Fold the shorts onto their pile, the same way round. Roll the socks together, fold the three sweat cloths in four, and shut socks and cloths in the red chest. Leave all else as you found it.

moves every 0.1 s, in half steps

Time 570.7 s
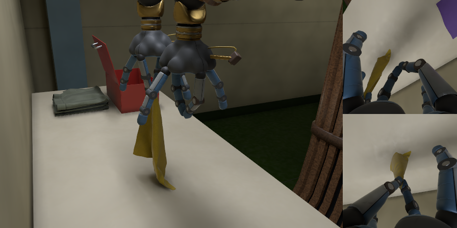C522 R489565464503600494452496413000t500498680i616500677m500512684r384500677e514450559 L512565421500600500547500412000t500509676i617500676m499494674r384500677e584482346

Lt500504501i503500499r497500499
Lt500502501i510500496m500496502r491500496
Lt500493496i514500493m500509494r487500493
Lt500485491i508500496m500521485r492500495
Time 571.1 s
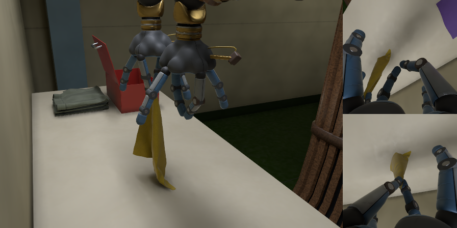C522 R489565464503600494452496413000t500498680i616500677m500512684r384500677e514450559 L512565421500600500547500412001t500512676i623500674m499491676r378500674e584482346

Lt500482489i499500500m500525482r500500499
Lt500487492i492500504m500519487r508500504
Lt500494496i491500504m500510494r509500504
Lt500501500i491500504m501501500r509500504
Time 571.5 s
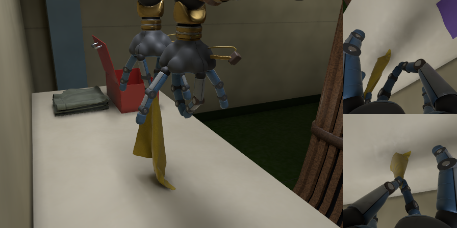C522 R489565464503600494452496413000t500498680i616500677m500512684r384500677e514450559 L512565421500600500547500412000t500508675i619500675m499494674r380500675e584482346

Lt500505502i491500504m501495502r508500504
Li502500499r498500500
Lt500502501i509500496m500496502r491500496
Lt500493497i514500493m500509495r487500493
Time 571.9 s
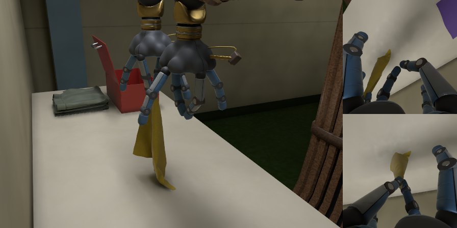C522 R489565464503600494452496413000t500498680i616500677m500512684r384500677e514450559 L512565421500600500547500412003t500513677i617500676m500490676r382500676e584482346

Lt500484491i509500496m500521486r492500496
Lt500482489i501500500m500525482r499500500
Lt500487491i492500504m500520486r508500504
Lt500494496m500511493
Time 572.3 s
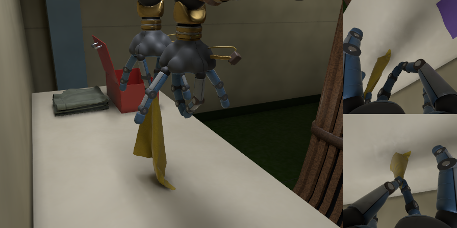C522 R489565464503600494452496413000t500498680i616500677m500512684r384500677e514450559 L512565421500600500547500412000t500508675i623500674m500495674r377500673e584482346

Lt500500499i491500504m500502499r509500504
R502496499 L504498499501498502500t500504502i493500503m500497502r507500503
R502488499501502502500 L509498495505488503500t500511503i504500498m500488504r496500499
R502480499503504500500 L513500490511476504500t500518502i517500491m500474505r480500489
